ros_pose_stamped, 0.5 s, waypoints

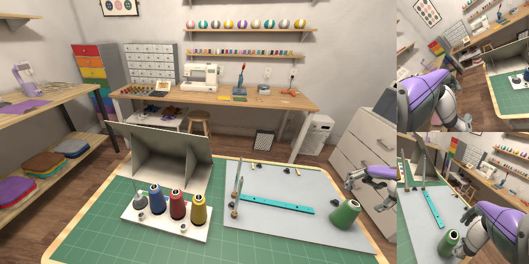R 364 -556 146, -2 17 -99, 99 17 1, 59, tips 15 10 125, 24 84 126, 7 84 126, -10 40 66. L 401 418 441, 0 0 -100, -100 0 0, 40, tips 15 -9 116, 15 -84 116, 7 -43 74, -10 -40 66. Base. Camera 172 -17 561, 83 -16 -54, -19 -98 0
right_pose: {position: {x: 0.3638, y: -0.5564, z: 0.1462}, orientation: {x: -0.643, y: -0.761, z: -0.057, w: 0.064}}
right_gripper: {position: 0.0592}
right_thumb: {thumb_x: 0.0149, thumb_y: 0.0096, thumb_z: 0.1247}
right_index: {index_x: 0.0237, index_y: 0.0838, index_z: 0.1257}
right_middle: {middle_x: 0.0068, middle_y: 0.0838, middle_z: 0.1259}
right_ring: {ring_x: -0.0100, ring_y: 0.0402, ring_z: 0.0658}
left_pose: {position: {x: 0.4013, y: 0.4178, z: 0.4411}, orientation: {x: 0.708, y: -0.707, z: 0.001, w: 0.001}}
left_gripper: {position: 0.0396}
left_thumb: {thumb_x: 0.0149, thumb_y: -0.0094, thumb_z: 0.1156}
left_index: {index_x: 0.0150, index_y: -0.0845, index_z: 0.1162}
left_middle: {middle_x: 0.0066, middle_y: -0.0434, middle_z: 0.0742}
left_ring: {ring_x: -0.0103, ring_y: -0.0400, ring_z: 0.0659}
base: {forward: 0.0000, left: 0.0000, turn_left: 0.000}

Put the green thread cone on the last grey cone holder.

right_pose: {position: {x: 0.3631, y: -0.5448, z: 0.1115}, orientation: {x: -0.644, y: -0.761, z: -0.056, w: 0.064}}
right_gripper: {position: 0.0598}
right_thumb: {thumb_x: 0.0149, thumb_y: 0.0106, thumb_z: 0.1247}
right_index: {index_x: 0.0239, index_y: 0.0836, index_z: 0.1257}
right_middle: {middle_x: 0.0068, middle_y: 0.0824, middle_z: 0.1259}
right_ring: {ring_x: -0.0100, ring_y: 0.0407, ring_z: 0.0654}
left_pose: {position: {x: 0.4013, y: 0.4178, z: 0.4413}, orientation: {x: 0.708, y: -0.707, z: 0.001, w: 0.001}}
left_gripper: {position: 0.0393}
left_thumb: {thumb_x: 0.0152, thumb_y: -0.0092, thumb_z: 0.1150}
left_index: {index_x: 0.0150, index_y: -0.0846, index_z: 0.1163}
left_middle: {middle_x: 0.0066, middle_y: -0.0434, middle_z: 0.0743}
left_ring: {ring_x: -0.0103, ring_y: -0.0399, ring_z: 0.0654}
